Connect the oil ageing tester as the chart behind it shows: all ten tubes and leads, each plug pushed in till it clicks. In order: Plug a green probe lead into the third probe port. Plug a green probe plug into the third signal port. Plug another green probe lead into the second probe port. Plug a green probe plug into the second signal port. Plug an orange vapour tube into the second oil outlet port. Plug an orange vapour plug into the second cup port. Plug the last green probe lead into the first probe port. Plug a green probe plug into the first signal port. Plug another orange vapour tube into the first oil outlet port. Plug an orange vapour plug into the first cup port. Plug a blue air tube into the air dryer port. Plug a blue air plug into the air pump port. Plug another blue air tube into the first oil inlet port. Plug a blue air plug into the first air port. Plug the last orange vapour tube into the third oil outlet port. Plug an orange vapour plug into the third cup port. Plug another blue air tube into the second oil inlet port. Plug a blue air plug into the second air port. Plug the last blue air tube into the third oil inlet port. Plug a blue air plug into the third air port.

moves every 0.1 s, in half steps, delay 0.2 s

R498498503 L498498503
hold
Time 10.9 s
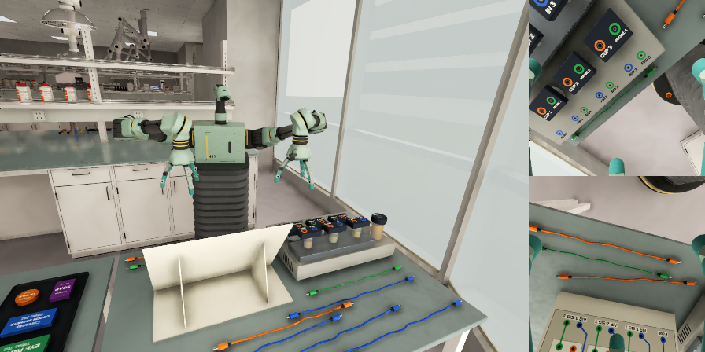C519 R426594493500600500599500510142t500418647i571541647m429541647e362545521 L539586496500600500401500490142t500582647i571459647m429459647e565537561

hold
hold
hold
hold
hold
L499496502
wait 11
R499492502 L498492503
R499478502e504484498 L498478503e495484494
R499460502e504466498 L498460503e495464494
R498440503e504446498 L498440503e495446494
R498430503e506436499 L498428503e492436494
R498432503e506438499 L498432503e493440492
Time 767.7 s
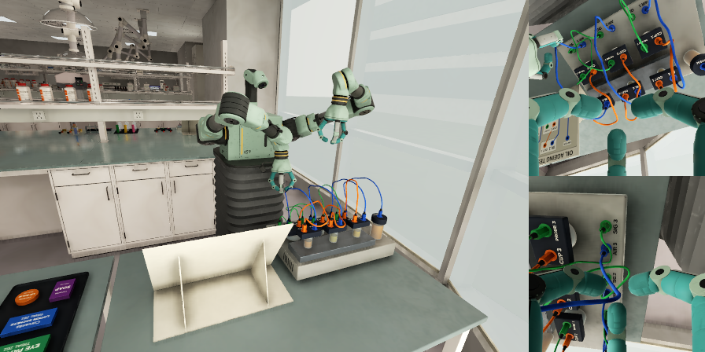C519 R527603514507599492513507599024t500480632i517510633m483510632e476514475 L572549507492600497590509542030t500523633i520488632m480489632e616512562

hold
R499496502
hold
hold
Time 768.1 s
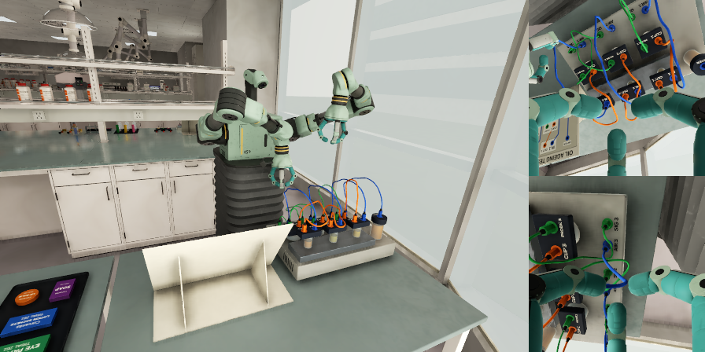C519 R527601513507599492512507599024t500480632i517510633m483510632e476513476 L572550507492600497590509542030t500523633i520488632m480489632e616512562

hold
R496484502500502500500t500495500i504502500m496502500 L494502511500496500500t500504500i503498500m496498500
R496466502500506500500t500487501i511506501m489506501 L493510520501488498500t500511502i511494504m489493504
R497432500500514500500t500485506i518510510m482510511 L486524537502478497500t500514508i517490514m482490514
R497404500502520501500t500476514i521512514m478513514 L483536552504468495500t500521513i518490512m483490512
R495388504503526500500t500481512i516509510 L478546564504460495500t500516510i514492508m486492508
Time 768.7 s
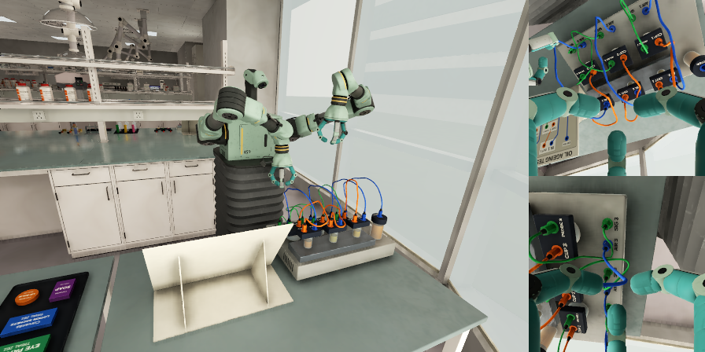C519 R527598513507599492514507599039t500472633i524514634m477513633e474510476 L572551508492600497589508545044t500530634i526485635m474485635e617514563

R492388507503530500500i509505504m491506504 L478550571504456495500
R484412511503536500500t500496502e467450520 L477552573504454495500
R479438514504540501500e475464516 L477552573504454495500
R472462516504544501500t500499499m499500500 L478552571504456495500t500502500
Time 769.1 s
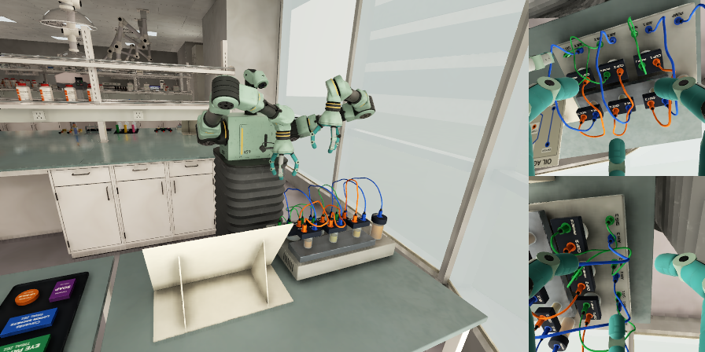C519 R526582514506600492528506596082t500451647i542524646m458525646e468501480 L569558518496600497578505563082t500548647i543475646m457475646e621519567

R470476520504544501500 L478550569504458495500e512522514
R467482520504546501500 L480540555505466496500
R466486522504546501500 L485528542504474498500
R466486522504548501500 L490514523
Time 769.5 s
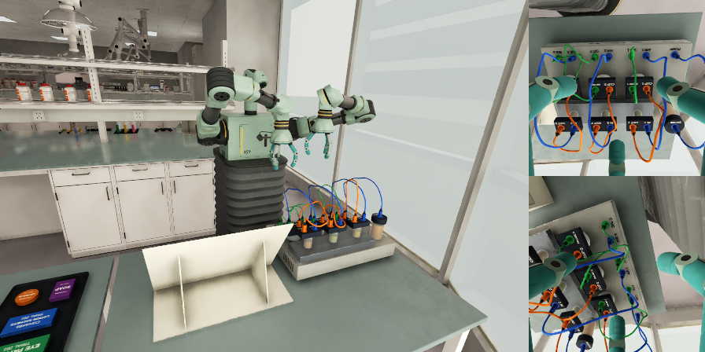C519 R523575516504600493550504587084t500450646i543525646m457525646e465497481 L566567529499600498560502580084t500550646i543475646m457475646e623522569

R466486522504546501500
R466486522504546501500 L496500505
R466486522506546499500
R467484523506548499500
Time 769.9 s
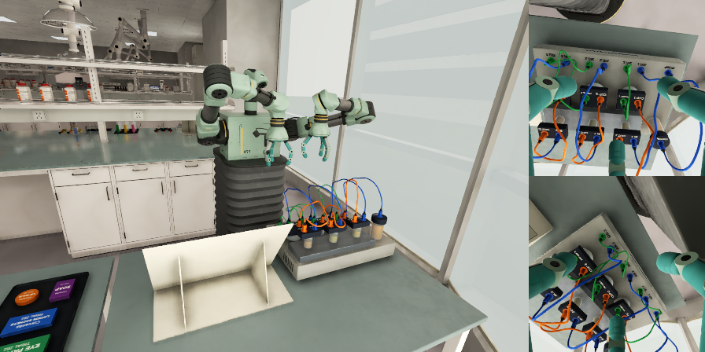C519 R517573520501600495571503571084t500450646i543525646m457525646e463495482 L565570533500600500553500585084t500550647i543475646m457475646e623523569

R467486523506546502500e475472516
R469488521505538504500e468416571
R472488516503534502500e461384609
R479488514503530500500e465392612
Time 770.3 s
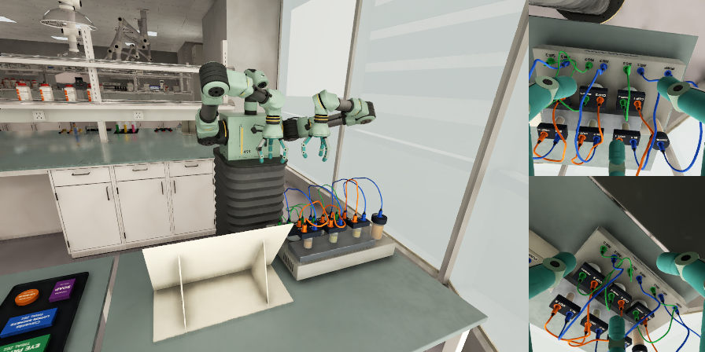C519 R512571523500600498586501550084t500450646i543525646m457525646e459491484 L565570533500600500553500585084t500550647i543475646m457475646e623524570

R483488512502528497500e473426585
R485492509502522497500e480456558
R489494504501514498500e489476534
Re497490518
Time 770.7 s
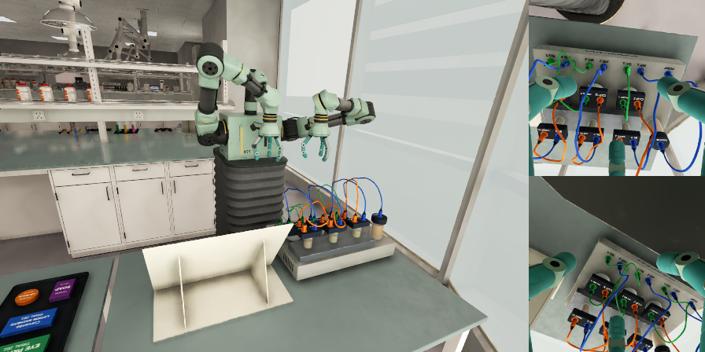C519 R509570526500600499594501535084t500450646i543525646m457525646e454476501 L565570534500600500553500585084t500550647i543475646m457475646e623523570

hold
R497498500
hold
hold
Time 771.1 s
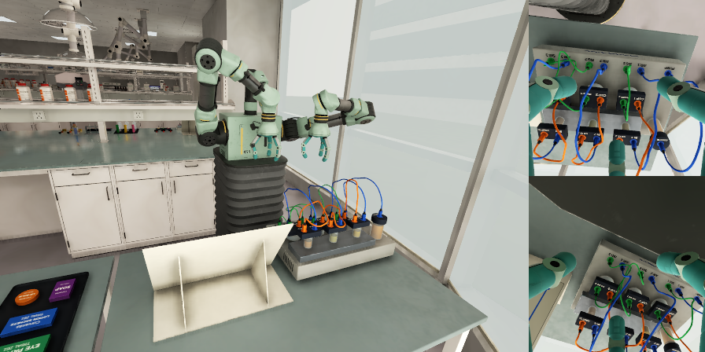C519 R509570525500600500595500531084t500450646i543525646m457525646e453474503 L565570533500600500553500585084t500550647i543475646m457475646e623524569

hold
hold
R494498501
hold
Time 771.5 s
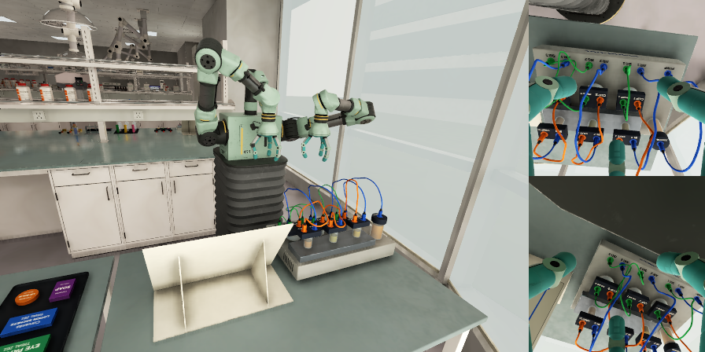C519 R509570525500600499595500531084t500450646i543525646m457525646e453474503 L565570533500600500553500585084t500550647i543475646m457475646e623524570

hold
hold
hold
hold
R497498500
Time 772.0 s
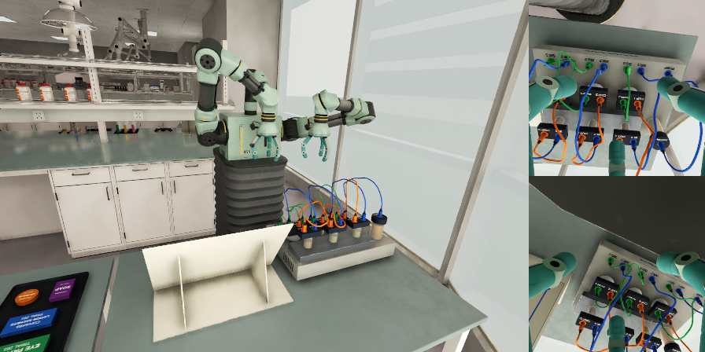C519 R508570526500600499595500531084t500450646i543525646m457525646e453474503 L565570533500600500553500585084t500550647i543475646m457475646e623524570

hold
hold
hold
hold
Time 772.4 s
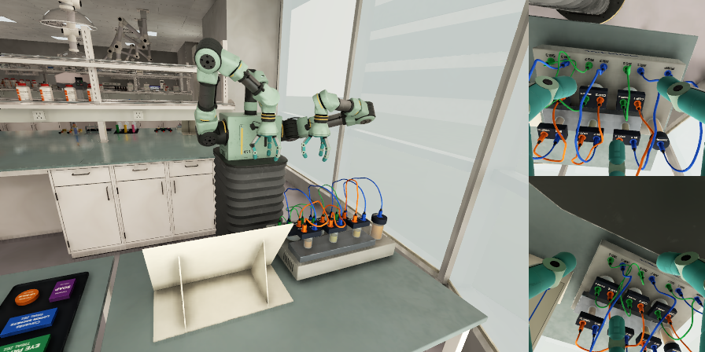C519 R508570525500600499595500531084t500450646i543525646m457525646e453474503 L565570533500600500553500585084t500550647i543475646m457475646e623524570

hold
hold
hold
hold
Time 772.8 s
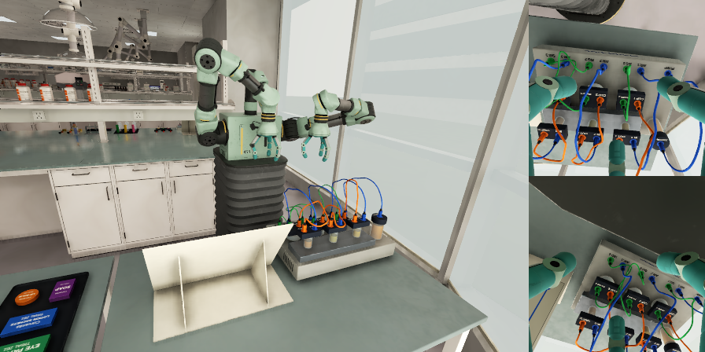C519 R508570525500600499595500531084t500450646i543525646m457525646e453474503 L565570533500600500553500585084t500550647i543475646m457475646e623524570

done
